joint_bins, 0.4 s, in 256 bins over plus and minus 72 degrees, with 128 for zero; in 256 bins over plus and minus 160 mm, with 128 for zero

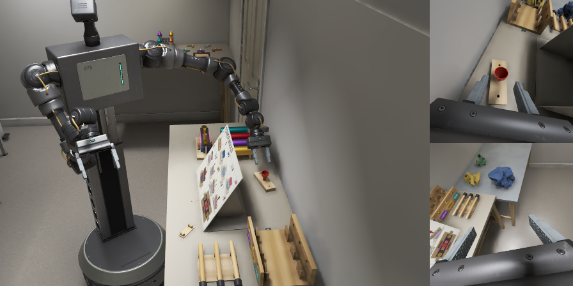R joints 26 -10 2 131 -34 -112 -150, 556 -200 1197, 73 -6 -68, -8 -100 0, 106. L joints 48 69 -85 72 -6 14 -107, 582 551 957, 70 -30 -65, -39 -92 0, 51. Torso joints 912. Base. Camera 1649 -491 1968, -69 49 -53, 58 82 0

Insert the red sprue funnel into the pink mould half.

128 128 128 128 128 128 128 246 128 126 128 126 128 129 128 119 128 128 128 128
